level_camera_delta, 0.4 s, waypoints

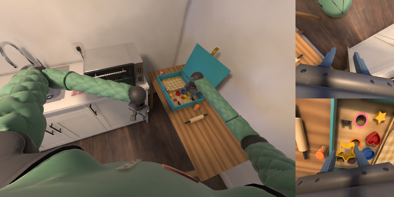R 356 753 595, 0 100 0, -64 0 77, 49. L -50 609 319, 0 100 0, -89 0 47, 50. Base. Camera 872, 0 80 60, 100 0 0

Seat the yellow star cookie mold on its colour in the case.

R383516557500506500490 L498500501 B500500500
